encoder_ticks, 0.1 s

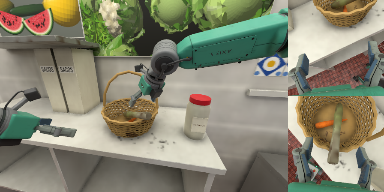R joints 136 23 64 102 102 55 55, 553 -64 1360, 53 22 -82, 38 -93 0, 92. L joints 170 33 14 136 38 7 102, 470 217 1319, 66 -44 -61, -55 -83 0, 116. Torso joints 495. Base. Head -8 20. Camera 136 -11 1540, 93 -13 -34, -14 -99 0
3596,2311,2772,3214,3204,2672,2670,92,3984,2419,2202,3595,2481,2127,3208,116,495,0,0,2048,1957,2275

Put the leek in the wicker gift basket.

3671,2367,2764,3330,3121,2635,2774,111,3984,2419,2201,3595,2481,2127,3208,116,495,0,0,2048,1958,2275
